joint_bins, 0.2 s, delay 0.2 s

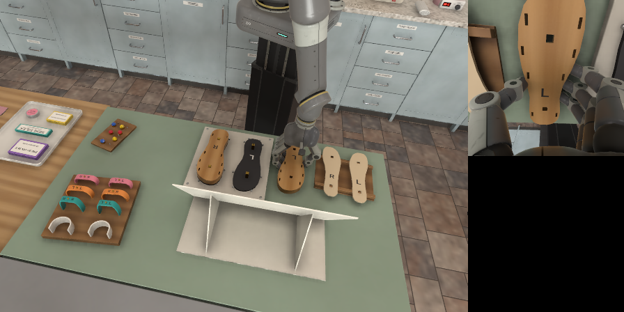R joints -28 61 20 126 76 -21 43, 295 272 23, 0 0 -100, 36 -93 0, 58, tips 0 -43 175, 30 48 178, 0 38 178, -30 36 178. Torso joints 959. Base. Camera 1043 448 847, -58 -33 -75, -54 84 6

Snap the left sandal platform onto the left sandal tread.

145 111 125 145 121 134 116 73 128 128 128 128 128 128 128 128 128 128 128 128 127 128 128 128
